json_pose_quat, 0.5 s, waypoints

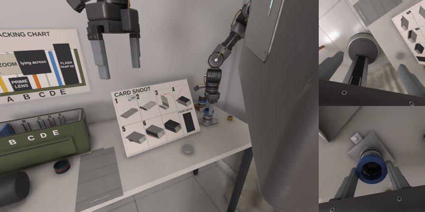R 215 -592 81, 0 0 -100, 36 -93 0, 56. L 384 -50 425, 0 0 -100, 0 -100 0, 110. Base. Camera 160 239 492, 37 -82 -43, -91 -40 -3
{"right": {"position": [0.215, -0.592, 0.081], "rotation": [0.001, 0.983, 0.183, 0.000], "gripper": 0.056}, "left": {"position": [0.384, -0.050, 0.425], "rotation": [0.001, -1.000, 0.000, 0.001], "gripper": 0.110}, "base": [0.000, 0.000, 0.000]}

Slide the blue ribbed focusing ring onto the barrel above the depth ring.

{"right": {"position": [0.215, -0.592, 0.068], "rotation": [0.000, 0.983, 0.182, -0.001], "gripper": 0.046}, "left": {"position": [0.384, -0.049, 0.425]}}
